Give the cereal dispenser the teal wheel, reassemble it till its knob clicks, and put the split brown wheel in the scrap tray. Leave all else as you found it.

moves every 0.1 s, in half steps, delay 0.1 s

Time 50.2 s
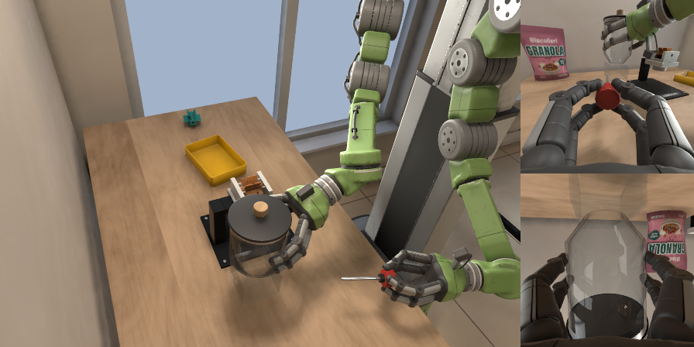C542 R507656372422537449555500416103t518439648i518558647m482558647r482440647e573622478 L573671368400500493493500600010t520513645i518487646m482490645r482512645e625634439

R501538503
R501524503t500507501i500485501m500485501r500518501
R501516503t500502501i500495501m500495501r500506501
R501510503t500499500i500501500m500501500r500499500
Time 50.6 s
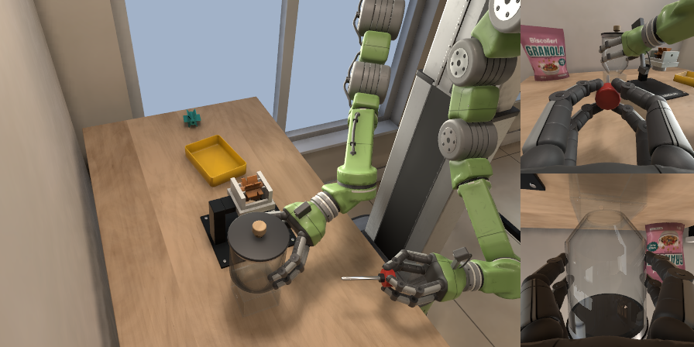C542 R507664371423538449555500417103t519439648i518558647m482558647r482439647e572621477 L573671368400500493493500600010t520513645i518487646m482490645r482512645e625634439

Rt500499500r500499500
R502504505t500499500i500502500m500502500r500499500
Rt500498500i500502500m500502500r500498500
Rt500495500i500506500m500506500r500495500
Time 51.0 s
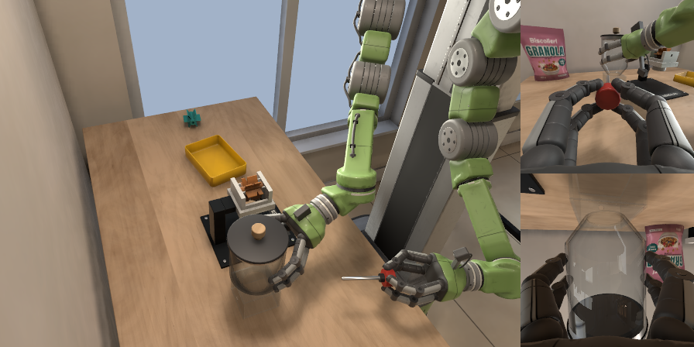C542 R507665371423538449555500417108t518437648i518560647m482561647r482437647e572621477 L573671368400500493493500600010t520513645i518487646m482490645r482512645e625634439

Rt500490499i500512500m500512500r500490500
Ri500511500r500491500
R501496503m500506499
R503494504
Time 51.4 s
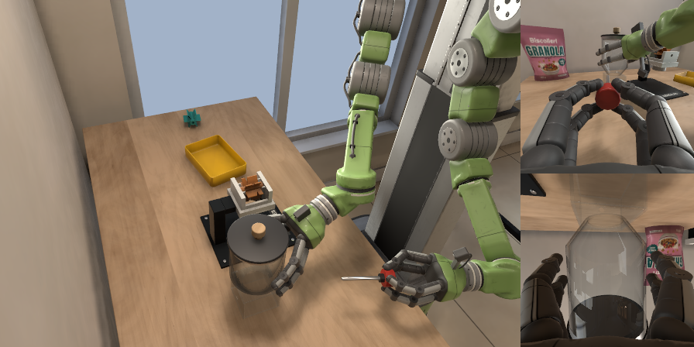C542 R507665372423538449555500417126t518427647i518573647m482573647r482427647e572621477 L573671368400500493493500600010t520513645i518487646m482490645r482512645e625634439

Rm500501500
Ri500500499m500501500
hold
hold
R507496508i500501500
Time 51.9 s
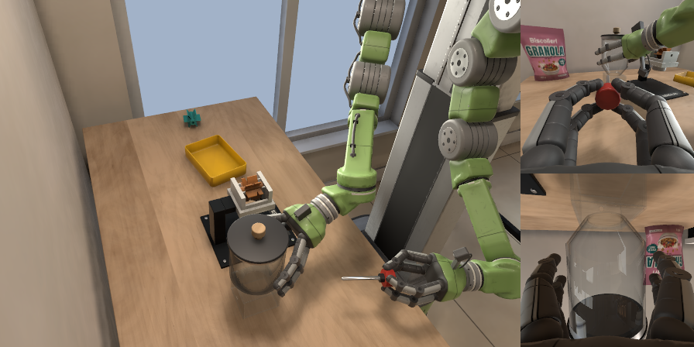C542 R508664372423538449555500417126t518426647i518573647m482574647r482426647e572622477 L573671368400500493493500600010t520513645i518487646m482490645r482512645e625634439

R515490514
R532482525
R546472534t500503500i500497500m500497500r500503500
R553462542504502493500t500508500i500491500m500492500r500508500
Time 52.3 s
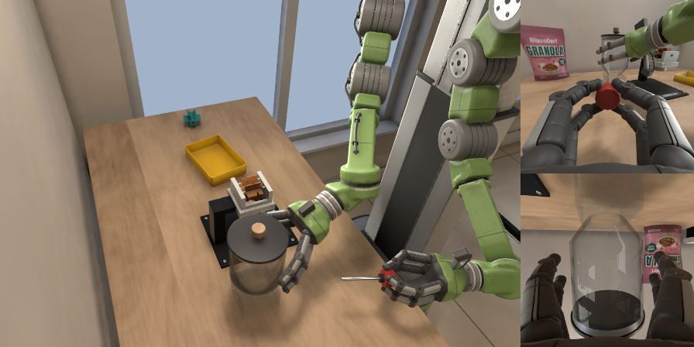C542 R511663374423538449555500417126t518426647i518574647m482574647r482426647e574624481 L573671368400500493493500600010t520513645i518487646m482490645r482512645e625634439

R550448544509504482500t500511500i500488500m500488500r500512500
R540438546513502473500t500510500i500489500m500489500r500511500
R527436549519500467500t500508500i500489500m500489500r500511500
R510440547520502463500t500506500i500489500m500489500r500511500
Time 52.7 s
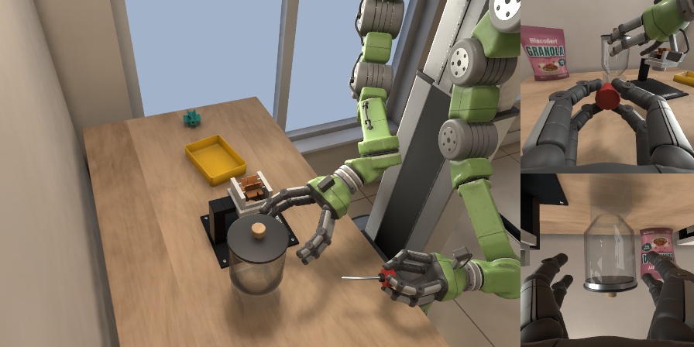C542 R522652384429552453554498416105t518439647i518560647m482560647r482440647e578627490 L573671368400500493493500600010t520513645i518487646m482490645r482512645e625634439

R497448543518502462500t500505500i500489500m500489500r500511500
R487456540518504462500t500506500i500489500m500489500r500511500
R480462537520504463500t500507500i500489500m500489500r500511500
R474468539522506464500t500508500i500489500m500489500r500511500
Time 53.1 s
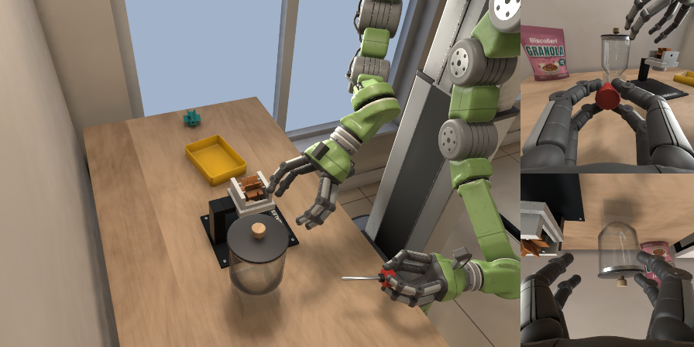C542 R521643393445574462552495415084t518447647i518547647m482547647r482453647e573621487 L573671368400500493493500600010t520513645i518487646m482490645r482512645e625634439

R469476545522506464500t500509500i500488500m500489500r500512500
R465482554520506463500t500509500i500489500m500489500r500511500
R460488558518506462500t500509500i500495500m500495500r500505500
R454492558517506461500t500509500i500496500m500496500r500504500
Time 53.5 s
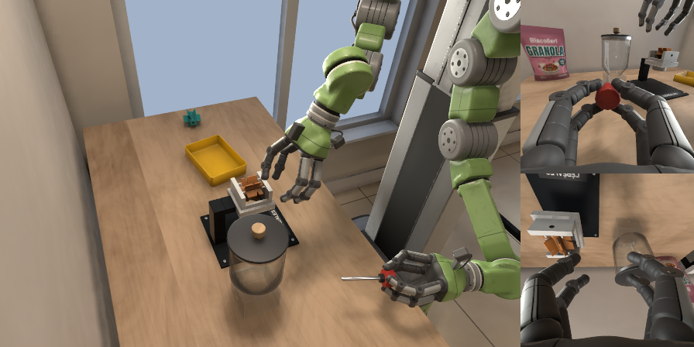C542 R515639403465590475548495413060t518458647i518533647m482534647r482466647e563614483 L573671368400500493493500600010t520513645i518487646m482490645r482512645e625634439

R451496554517506461500t500503499m500498499
R449504549516506463500t500504499i500491498m500491498r500509498
R452514543517504466500i500499500m500499500r500501500
R462522541514504471500t500505500r500499500
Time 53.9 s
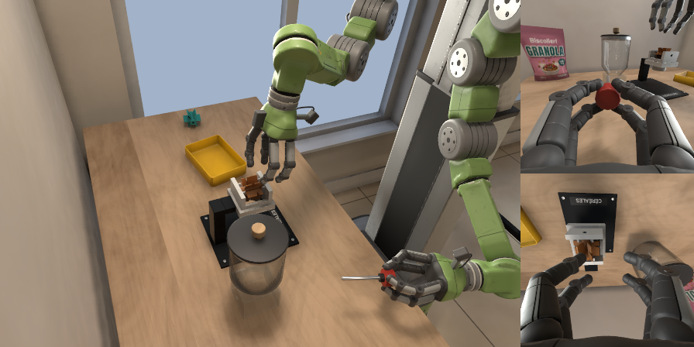C542 R507640412487598485544493410050t518464646i518530647m482530646r482470647e554607482 L573671368400500493493500600010t520513645i518487646m482490645r482512645e625634439

R473526540507504477500i500498500m500498500r500502500
R486528529i500502500m500501500r500498500
R495524515500502496500
R501514507
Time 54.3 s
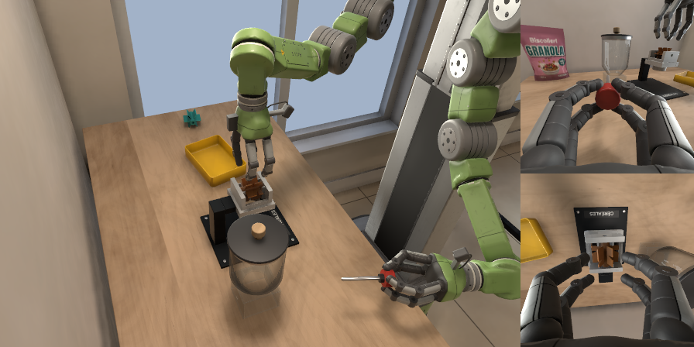C542 R501645419503600492540491409044t518469646i518528647m482528646r482472646e547604482 L573671368400500493493500600010t520513645i518487646m482490645r482512645e625634439

R501504503r500499500
Rm500501500
hold
R501500503
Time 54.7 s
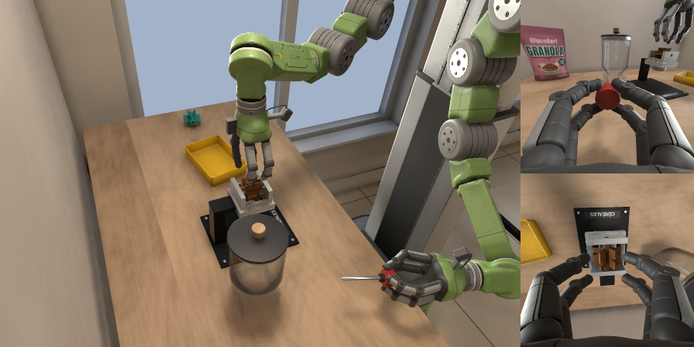C542 R501647420503600492540491409046t518469646i518531647m482530646r482469647e546605483 L573671368400500493493500600010t520513645i518487646m482490645r482512645e625634439

R501508503
R502518501
R503530499
R503538499t500502500i500497500m500498500r500503500
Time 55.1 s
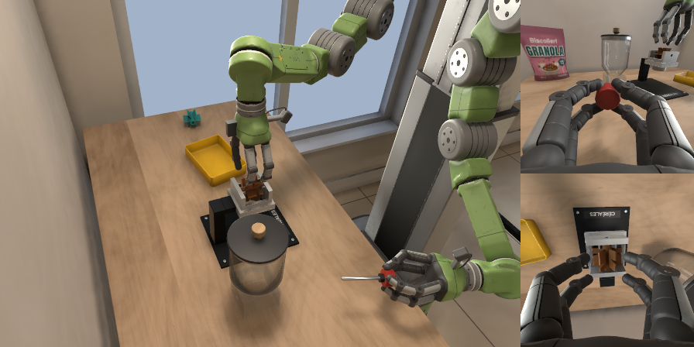C542 R501650419503600492540491409046t518469646i518531647m482531646r482469647e547606483 L573671368400500493493500600010t520513645i518487646m482490645r482512645e625634439

R503534499t500505500i500495500m500495500r500505500
R502522501i500495500r500505500
R501510503t500505500i500495500m500495500r500505500
Rt500505500i500495500m500495500r500505500
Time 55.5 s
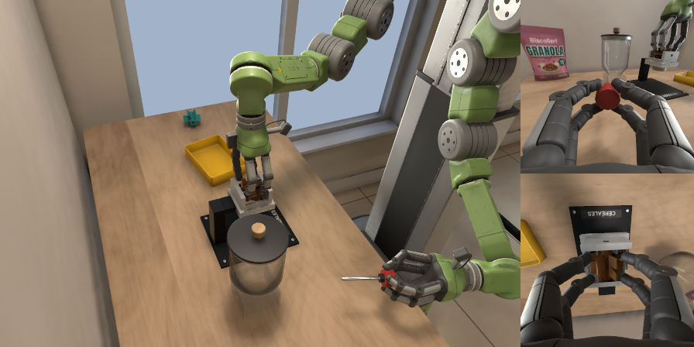C542 R502656419503600492540491409037t518473646i518526647m482526646r482474646e547609483 L573671368400500493493500600010t520513645i518487646m482490645r482512645e625634439

Rt500505500i500495500m500495500r500505500
Rt500504500i500495500m500495500r500505500
Rt500504500i500495500m500495500r500505500
Rt500499500i500499500m500499500r500501500
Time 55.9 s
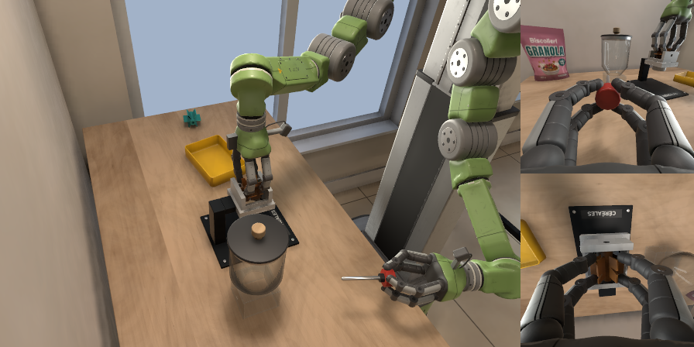C542 R502656419503600492540491409027t518478647i518522647m482521647r482479647e547609483 L573671368400500493493500600010t520513645i518487646m482490645r482512645e625634439

Rt500506498i500491497m500492497r500509497
hold
Rr500509497
Rt500506498m500494498r500509497
R502502501i500492498m500492498r500510497
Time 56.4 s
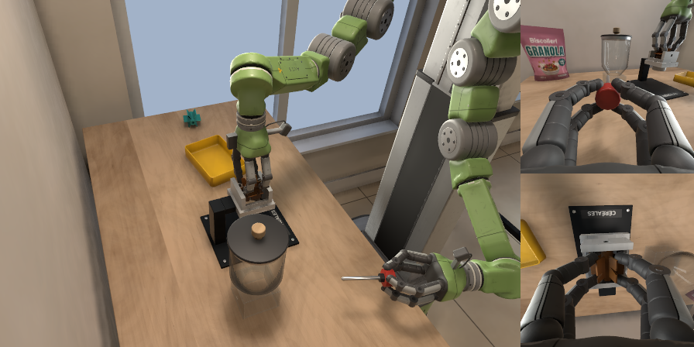C542 R501656419503600492540491409022t518481646i518518646m482518645r482481646e547609483 L573671368400500493493500600010t520513645i518487646m482490645r482512645e625634439

R502504501t500507497i500491497m500491497r500511496
Rt500508498i500490497m500490497r500513496
Rt500509497i500489496m500489496r500514495
Rt500510497i500487496m500487496r500515495
Ri500486495m500486495r500516494
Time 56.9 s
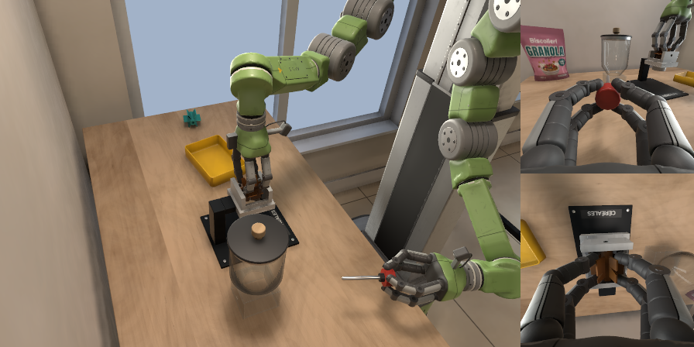C542 R502656419503600492540491409021t518481646i518518646m482518645r482482646e547609483 L573671368400500493493500600010t520513645i518487646m482490645r482512645e625634439

R501498503t500511496i500484494m500484494r500517494
R502490501i500483493m500483493
R502472501t500510496i500481492m500481492r500518493
R501448503t500509497i500480492m500480492r500519492
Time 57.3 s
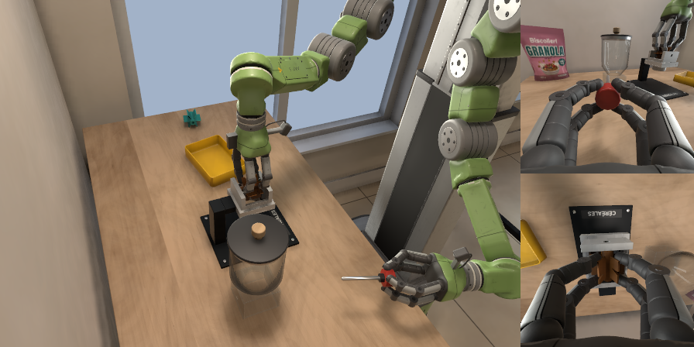C542 R502656419503600492540492409016t518485644i518518646m482518646r482483645e547609483 L573671368400500493493500600010t520513645i518487646m482490645r482512645e625634439

R499438506500498500500t500512495i500484494m500484494r500519492
R495450515500496500500t500513495i500484493m500483493e495470502 Le500502500
R482462531499490502500i500483493r500519492
R466472555500484504500
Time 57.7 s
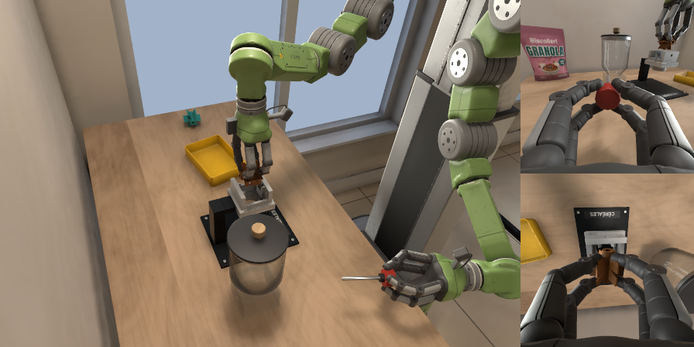C542 R501646420503600492541491409010t518487644i518513644m482513644r482487644e546604482 L573671368400500493493500600010t520513645i518487646m482490645r482512645e625634439

R454486575500478504500
R450506589500472504500
R451524596502470505500
R455538596503470504500
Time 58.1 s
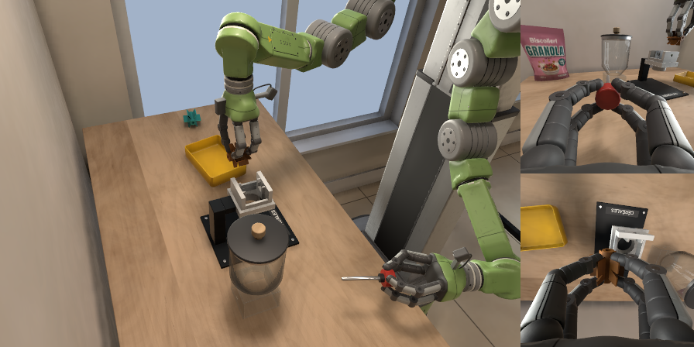C542 R491644436501600492557492418009t518487644i518513645m482513644r482487644e544604493 L573671368400500493493500600010t520513645i518487646m482490645r482512645e625634439

R460546596505470503500
R462550595505470503500
R465552594505472503500i500481492m500481492r500518493
R468554593505472503500
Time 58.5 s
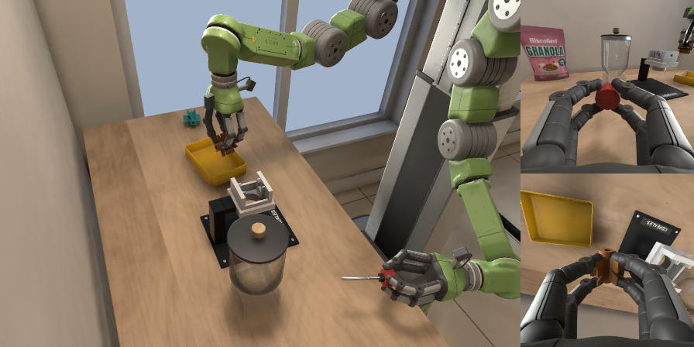C542 R482653455501600495573496432009t518487644i518513645m482514645r482487645e544609502 L573671368400500493493500600010t520513645i518487646m482490645r482512645e625634439

R472558593505472503500
R473562591505472503500
R478564581504476502500
R481560566504480502500
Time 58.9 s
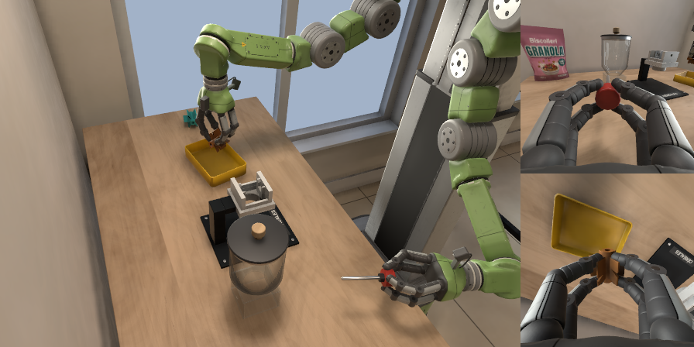C542 R476666474501600498585498448010t518487645i518513645m482514645r482486645e545614510 L573671368400500493493500600010t520513645i518487646m482490645r482512645e625634439

R488552548504486502500
R494536526
R500520509
R501506503
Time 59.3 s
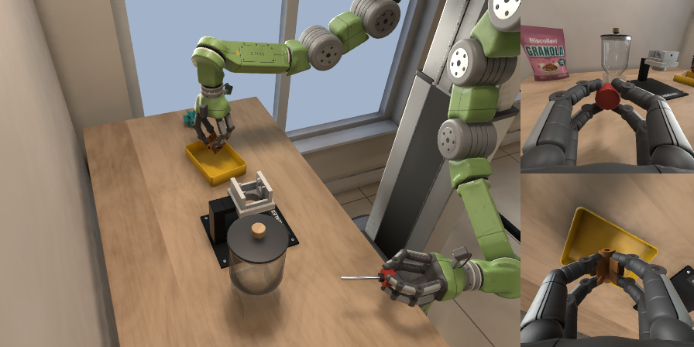C542 R474676483501600500589499455011t518487645i518514646m482514645r482486645e545617512 L573671368400500493493500600010t520513645i518487646m482490645r482512645e625634439

hold
hold
hold
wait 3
R503508499
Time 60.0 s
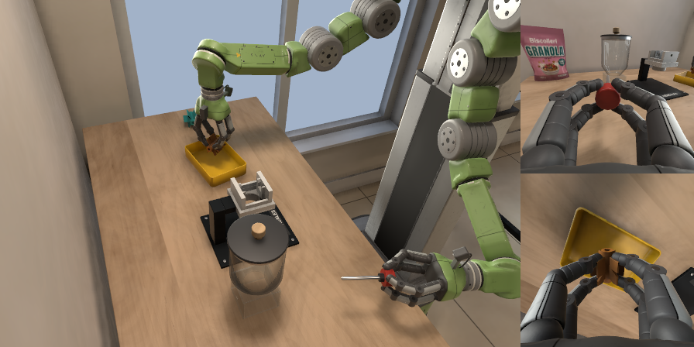C542 R474676483500600500589500455011t518487645i518514646m482514645r482486645e545617512 L573671368400500493493500600010t520513645i518487646m482490645r482512645e625634439

R502522501
R502540501
R500548500t500510495i500485493m500485493r500514494
R502542501t500503498i500495498m500495498r500505498
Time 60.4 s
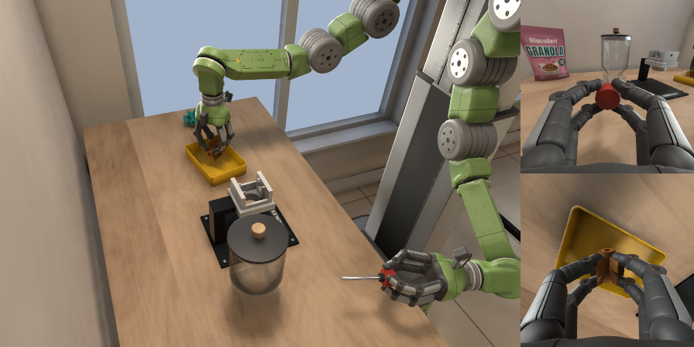C542 R474682483500600500589500455011t518487645i518514646m482514645r482486645e545618512 L573671368400500493493500600010t520513645i518487646m482490645r482512645e625634439

R502526501t500499500i500501500m500501500r500499500
R501512503t500499500m500501500r500499500
Rt500499500i500501500m500501500r500499500
Rt500498500i500502500m500502500r500498500
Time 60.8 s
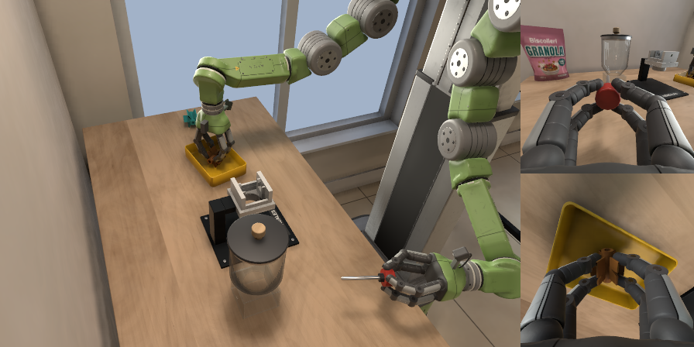C542 R474688483500600500589500455016t518484645i518516646m482516646r482484645e545620512 L573671368400500493493500600010t520513645i518487646m482490645r482512645e625634439

R502498501t500494500i500507500m500506500r500493500
Rt500487501i500515501m500513501r500485501
Rt500483502i500520501m500517501r500482501
Rt500487501m500514501
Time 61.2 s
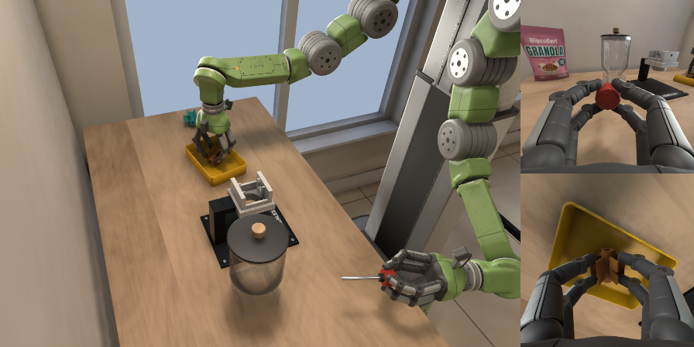C542 R474687482500600500589500455041t518471646i518529646m482527646r482472646e545620512 L573671368400500493493500600010t520513645i518487646m482490645r482512645e625634439

Ri500511500r500491500
Ri500503500r500497500
Ri500499500
R502488501
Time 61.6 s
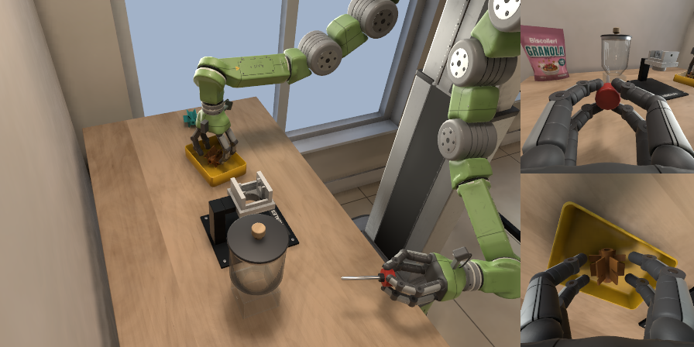C542 R474688482500600500589500455057t518465646i518538647m482535647r482464646e545620512 L573671368400500493493500600010t520513645i518487646m482490645r482512645e625634439

R501476503
R500462504500498500500
R497454510500496500500t500503500i500497500m500497500r500503500
R487452527500488500500t500504500i500495500m500496500r500505500
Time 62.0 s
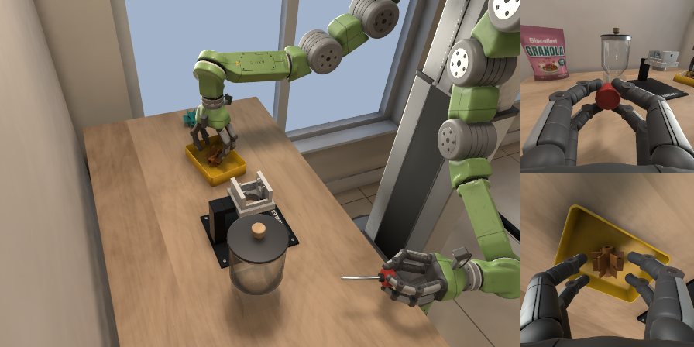C542 R474681483500600500590500456055t518465647i518536647m482535647r482465646e545618512 L573671368400500493493500600010t520513645i518487646m482490645r482512645e625634439

R476458548500480500500t500502500i500497500r500502500e484474514 Le500502500
R465466572500470500500t500507499i500489498m500489498r500511498
R459474589500464500500t500502500i500497500m500497500r500503500
R455480596500462500500t500508499i500489498m500489498r500511498
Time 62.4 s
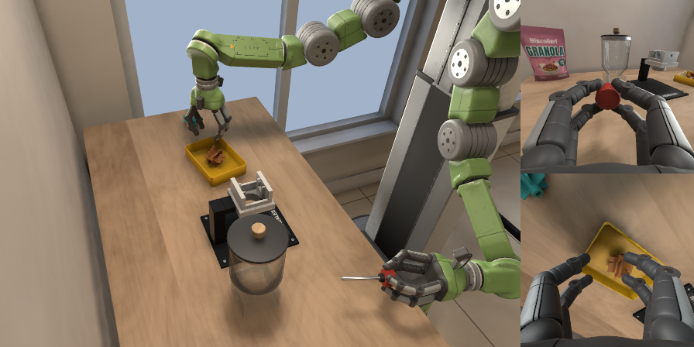C542 R467674497500600500597500474040t518471646i518528646m482527646r482472646e541613516 L573671368400500493493500600010t520513645i518487646m482490645r482512645e625635439

R456484599500462500500t500498501i500503501m500504501r500497501
R457490597502462501500r500496501
R460492596502462501500
R460498594502462501500m500503500
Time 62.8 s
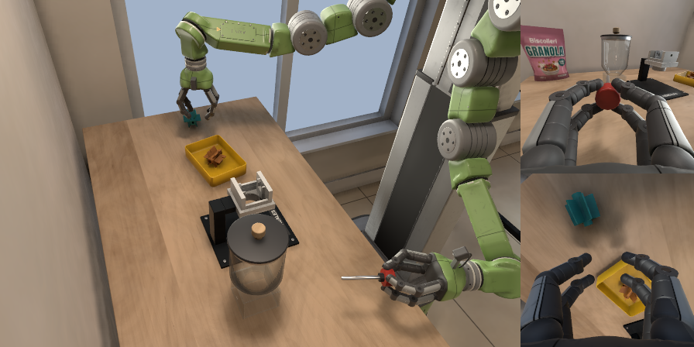C542 R458671517500600499600500501044t518470647i518530647m482530647r482470646e534609523 L573671368400500493493500600010t520513645i518487646m482490645r482512645e625635439

R463506589502464501500
R471518573502470501500
R478522554499478502500
R490524529499488502500
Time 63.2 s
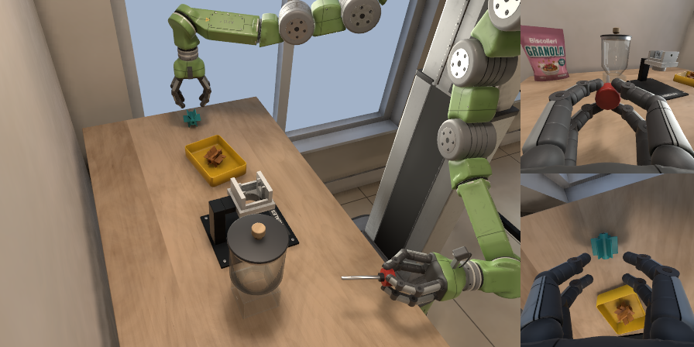C542 R451675532501600499597499523045t518469647i518530647m482531647r482470647e527606529 L573671368400500493493500600010t520513645i518487646m482490645r482512645e625635439

R497520512
R504514502
R503504499502500501500
hold
